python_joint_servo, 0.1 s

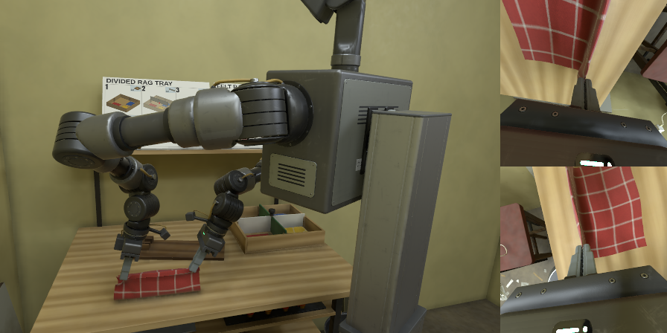R joints 56 -5 -96 87 -51 -44 100, 392 166 91, 23 42 -88, 87 -49 0, 2. L joints 79 36 -118 98 -65 -26 33, 486 338 91, 13 22 -97, -87 50 0, 2. Torso joints 868. Base. Camera -350 705 614, 68 -70 -22, -71 -70 4
right.servo_j([0.973, -0.090, -1.680, 1.519, -0.884, -0.772, 1.742])
right.gripper.move(0.002)
left.servo_j([1.376, 0.623, -2.057, 1.708, -1.140, -0.455, 0.583])
left.gripper.move(0.002)
torso.move(0.868)
base.move(0.000, 0.000, 0.000)

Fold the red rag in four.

right.servo_j([1.013, -0.033, -1.663, 1.489, -0.857, -0.689, 1.678])
right.gripper.move(0.000)
left.servo_j([1.384, 0.534, -2.037, 1.565, -1.143, -0.386, 0.539])
left.gripper.move(0.000)
